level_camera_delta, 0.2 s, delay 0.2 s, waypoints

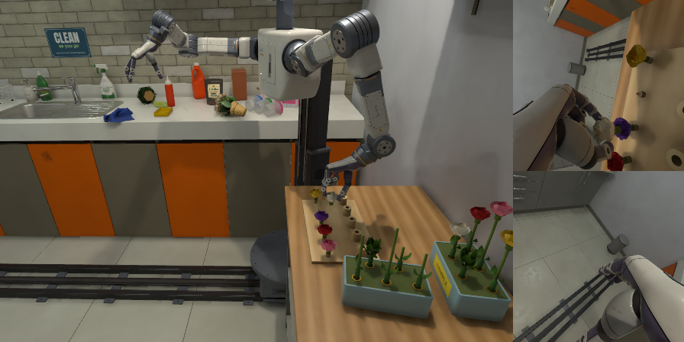R -447 230 1307, 0 100 0, -92 0 -39, 96, tips 15 -12 123, 21 106 124, 4 106 125, -13 107 122, -28 104 102. L 233 543 898, -28 89 -37, 80 0 -60, 21, tips 15 -23 124, 15 -72 125, 7 -45 63, -10 -42 56, -22 -42 50. Camera 670, -1 45 89, 100 2 0

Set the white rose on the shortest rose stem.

R501500499500501500500 L537466413499467500485t501486497i501514497m500500500r500500500l501501501
